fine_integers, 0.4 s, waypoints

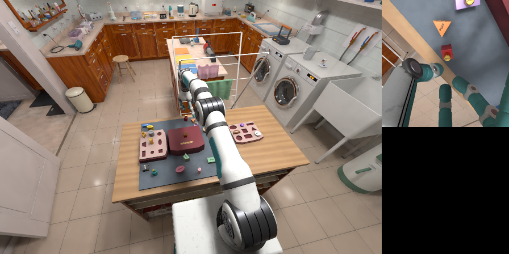R 800 56 146, -1 -1 -100, 3 100 -1, 20, tips 0 -18 147, 113 -36 129, 11 15 147, -10 14 147, -113 -36 129. Base. Camera 21 173 839, 64 -13 -76, -19 -98 0
80022,5556,14595,-478,-31356,96,2002,0,-1811,14677,11277,-3642,12888,1098,1455,14679,-1042,1430,14671,-11253,-3617,12917,0,0,0

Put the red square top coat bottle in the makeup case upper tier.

80238,6077,14554,-349,-31385,13,2026,0,-1841,14700,11294,-3639,12873,1111,1489,14695,-1059,1428,14686,-11286,-3620,12888,-3,-5,2
